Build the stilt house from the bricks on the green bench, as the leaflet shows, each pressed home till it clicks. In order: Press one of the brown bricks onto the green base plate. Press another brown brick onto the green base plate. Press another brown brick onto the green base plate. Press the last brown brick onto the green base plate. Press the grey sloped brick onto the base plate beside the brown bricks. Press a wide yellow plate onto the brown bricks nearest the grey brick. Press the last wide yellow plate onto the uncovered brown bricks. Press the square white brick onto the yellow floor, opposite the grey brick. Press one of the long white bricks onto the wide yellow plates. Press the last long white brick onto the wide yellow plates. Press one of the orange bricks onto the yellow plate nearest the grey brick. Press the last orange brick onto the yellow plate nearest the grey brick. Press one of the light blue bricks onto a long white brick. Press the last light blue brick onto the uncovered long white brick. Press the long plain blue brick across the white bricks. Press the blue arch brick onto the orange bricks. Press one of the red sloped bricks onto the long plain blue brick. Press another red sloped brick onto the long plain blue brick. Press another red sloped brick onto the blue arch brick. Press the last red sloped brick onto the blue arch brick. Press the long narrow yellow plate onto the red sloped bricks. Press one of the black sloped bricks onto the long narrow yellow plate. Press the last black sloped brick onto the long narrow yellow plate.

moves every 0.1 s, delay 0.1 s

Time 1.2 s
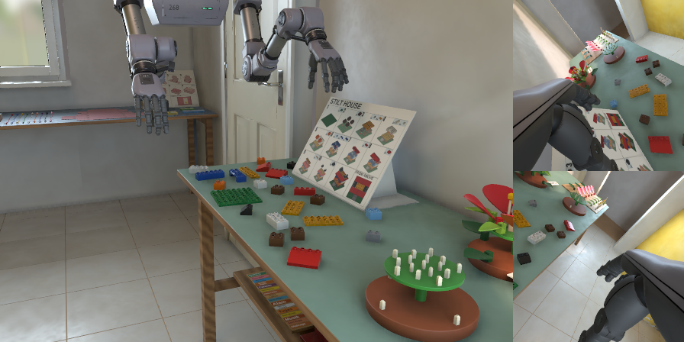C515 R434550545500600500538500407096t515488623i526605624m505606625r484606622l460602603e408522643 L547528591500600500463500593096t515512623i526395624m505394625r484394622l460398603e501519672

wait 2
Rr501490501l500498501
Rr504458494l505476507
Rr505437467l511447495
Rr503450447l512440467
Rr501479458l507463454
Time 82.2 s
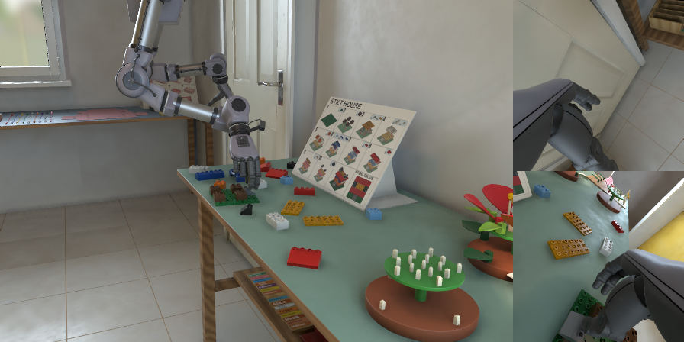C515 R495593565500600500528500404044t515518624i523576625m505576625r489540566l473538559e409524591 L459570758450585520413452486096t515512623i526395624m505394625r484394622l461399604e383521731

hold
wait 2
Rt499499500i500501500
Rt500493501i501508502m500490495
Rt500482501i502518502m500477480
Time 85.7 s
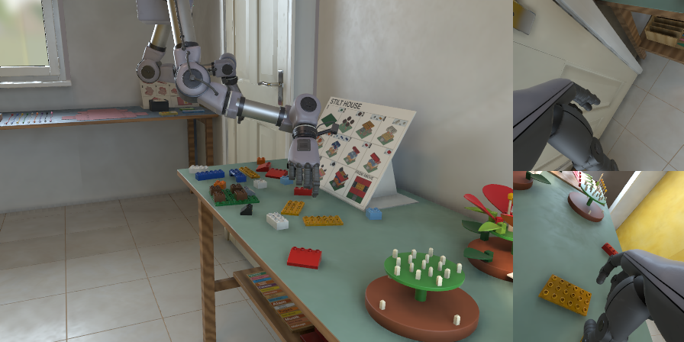C515 R534589525500600500491500400035t515512613i524581614m505543575r489540566l473538559e457524565 L471570742451585520413453486096t515512623i526395624m505394625r484394622l461399604e395521716

hold
hold
hold
hold
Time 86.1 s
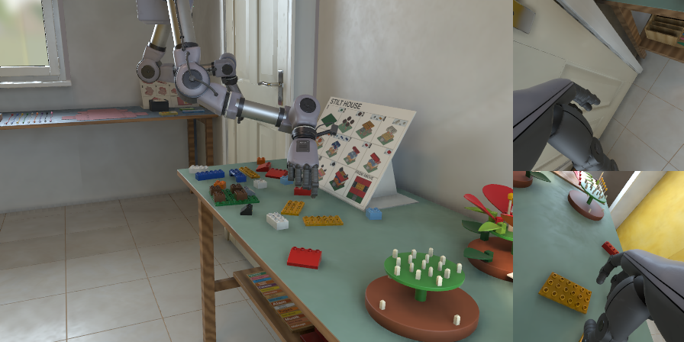C515 R533590526500600500491500400035t515512613i524581614m505543575r489540566l473538559e456524566 L470570743451585520413452486096t515512623i526395624m505394625r484394622l461399604e394521717

hold
R505506497
R510512493
R516518489
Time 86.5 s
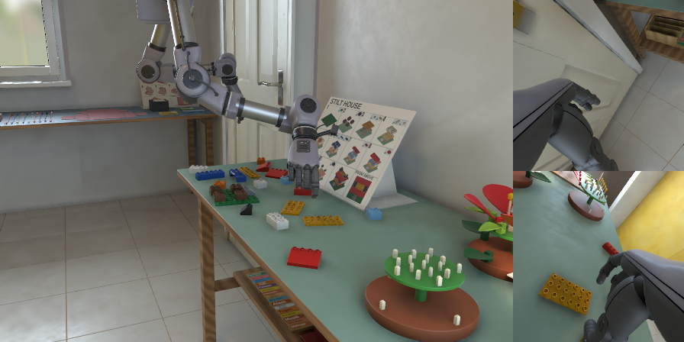C515 R534592525500600500491500400035t515512613i524581614m505543575r489540566l473538559e459524566 L470570743451585520413452486096t515512623i526395624m505394625r484394622l461399604e394521717

R519523487
R516524489
R510523493
R504521497
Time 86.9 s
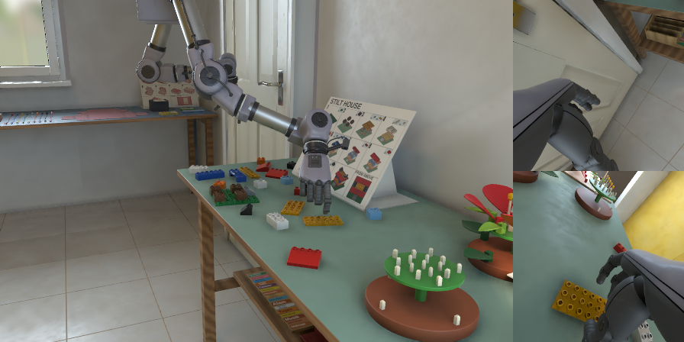C515 R541601520500600500491500400035t515512613i524581614m505543575r489540566l473538559e472521569 L470570743451585520413453486096t515512623i526395624m505394625r484394622l461399604e394521717

R501517500
R500510500
hold
R500501500
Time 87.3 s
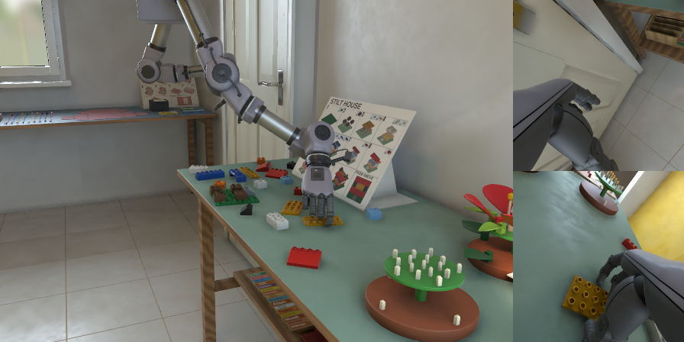C515 R542607520500600500491500400035t515512613i524580614m505543575r489540566l473538559e476520571 L470570743451585520413452486096t515512623i526395624m505394625r484394622l461399604e394521717

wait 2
R499504500t500502498i500499498
R499507501t500505495i500496495
R499507501t500505496i499495496
R499506501t500505498i499495498
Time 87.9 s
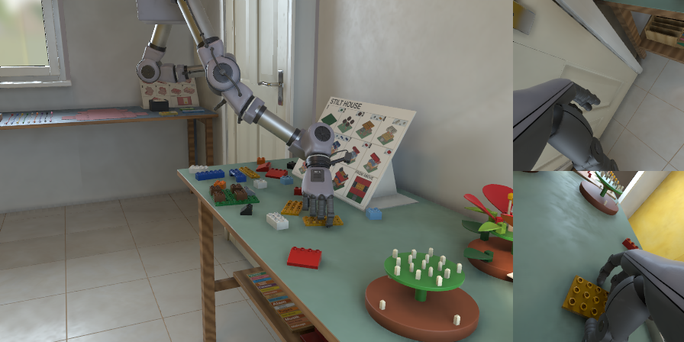C515 R542608520500600500491500400030t515515609i524578610m505543575r489540566l473538559e478520572 L470570743451585520413452486096t515512623i526395624m505394625r484394622l461399604e394521717

Rt500504500i499495500
Ri500499500r500500499
Rt501507499i500497499m500500498r500500498l500500499
Rt501510499i499494499m500500497r500500497l500500497
